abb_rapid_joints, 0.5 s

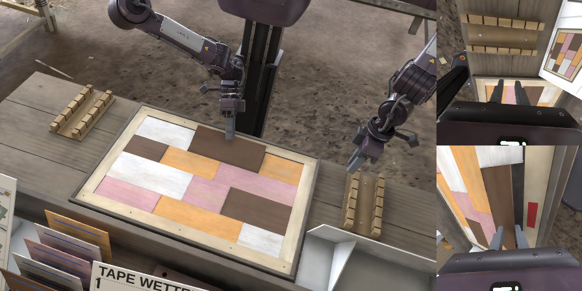R joints 71 15 -131 115 -23 -65 67, 309 23 42, 51 26 -82, -85 0 -53, 24. L joints 97 88 -117 110 -62 1 20, 384 387 147, 9 -17 -98, 100 -1 9, 24. Torso joints 859. Base. Camera 1226 204 979, -67 -16 -73, -32 94 9
T_ROB_R: MoveAbsJ [70.8,14.6,-131.4,114.7,-23.2,-65.1,67.2], vmax, fine, tool0;
T_ROB_R: g_MoveTo 24.1;
T_ROB_L: MoveAbsJ [97.2,87.5,-117.4,110.4,-62.4,0.6,20.5], vmax, fine, tool0;
T_ROB_L: g_MoveTo 23.8;
Set_torso [859.5];
Set_base [0.0,0.0,0.0];

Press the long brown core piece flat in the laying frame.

T_ROB_R: MoveAbsJ [70.3,13.0,-133.6,113.4,-20.2,-65.4,66.6], vmax, fine, tool0;
T_ROB_L: MoveAbsJ [97.2,87.4,-117.4,110.4,-62.4,0.6,20.5], vmax, fine, tool0;
Set_base [-0.1,-0.1,0.0];
